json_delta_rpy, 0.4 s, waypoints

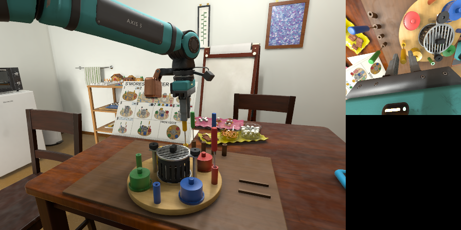R 616 -231 183, 0 -3 -100, -99 -10 0, 26. Camera 36 -459 359, 87 41 -27, 42 -91 -3

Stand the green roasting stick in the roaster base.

{"arm": {"position": {"x": 52.3, "y": 4.2, "z": 46.6}, "rotation": {"roll": 1.0, "pitch": 0.0, "yaw": 4.7}, "grip": 0.29}}
